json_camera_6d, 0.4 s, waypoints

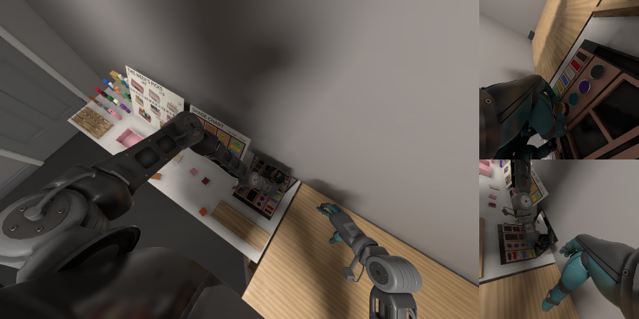R 317 238 586, -1 35 94, -18 -92 35, 96, tips 15 -12 123, 21 106 124, 4 106 125, -13 107 122. L 165 153 881, 23 -1 97, -83 -52 19, 12, tips 18 -28 106, 18 -65 108, 7 -45 62, -10 -43 55. Base. Head 35 69. Camera 896, 0 -36 -93
{"right": {"position": [0.317, 0.238, 0.586], "rotation": [-0.984, 0.165, -0.069, -0.178, -0.921, 0.347], "gripper": 0.096, "thumb": [0.015, -0.012, 0.123], "index": [0.021, 0.106, 0.124], "middle": [0.004, 0.106, 0.125], "ring": [-0.013, 0.107, 0.122]}, "left": {"position": [0.165, 0.153, 0.881], "rotation": [-0.504, 0.854, 0.129, -0.832, -0.520, 0.194], "gripper": 0.012, "thumb": [0.018, -0.028, 0.106], "index": [0.018, -0.065, 0.108], "middle": [0.007, -0.045, 0.062], "ring": [-0.010, -0.043, 0.055]}, "base": [0.000, 0.000, 0.000], "head": [0.610, 1.201]}

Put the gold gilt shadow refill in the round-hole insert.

{"right": {"position": [0.316, 0.238, 0.586], "rotation": [-0.984, 0.165, -0.069, -0.178, -0.921, 0.347], "gripper": 0.096, "thumb": [0.015, -0.012, 0.123], "index": [0.021, 0.106, 0.124], "middle": [0.004, 0.106, 0.125], "ring": [-0.013, 0.107, 0.122]}, "left": {"position": [0.165, 0.155, 0.891], "rotation": [-0.507, 0.854, 0.115, -0.832, -0.520, 0.194], "gripper": 0.000, "thumb": [0.018, -0.033, 0.104], "index": [0.019, -0.058, 0.105], "middle": [0.007, -0.044, 0.063], "ring": [-0.010, -0.043, 0.056]}, "base": [0.000, 0.000, 0.000], "head": [0.609, 1.201]}
